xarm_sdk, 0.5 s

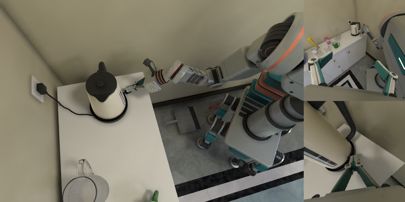R 368 -740 852, 37 -67 -64, -93 -30 -22, 0. L 319 97 1237, 18 -83 -52, -96 -2 -30, 144. Camera 693 -473 1621, -39 -16 -91, -51 86 6
right.set_servo_cartesian([367.5, -739.6, 851.5, -160.9, -47.6, -86.2])
right.set_gripper_position(0)
left.set_servo_cartesian([319.0, 96.8, 1237.0, -150.5, -53.1, -113.0])
left.set_gripper_position(850)

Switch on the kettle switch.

right.set_servo_cartesian([349.5, -706.5, 910.5, -160.7, -47.7, -86.3])
right.set_gripper_position(552)
left.set_servo_cartesian([319.0, 96.9, 1237.1, -150.5, -53.1, -113.0])
